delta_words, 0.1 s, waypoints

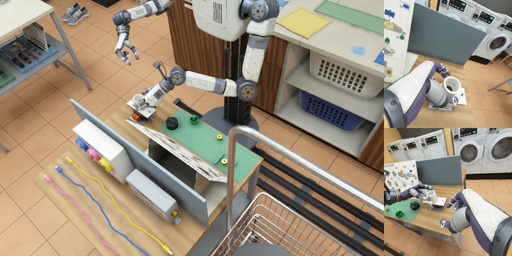R -377 959 1177, 56 67 -49, -66 0 -75, 21, tips 15 22 124, 15 72 125, 6 43 75, -10 40 67, -21 39 60. L -334 1028 971, -74 58 34, 37 -6 93, 64, tips 15 -7 124, 24 -86 126, 6 -86 125, -10 -41 62, -22 -40 56. Base. Camera 1146, -7 79 61, 100 8 0

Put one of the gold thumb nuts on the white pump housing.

R open 1t500500500i500500500m500500500r500500500l501500500 L right 27 up 28 near 13 tipnear 5 cw 10 tipright 9 open 1t500501500i500499500m500500500r500500503l500500503 B500500500
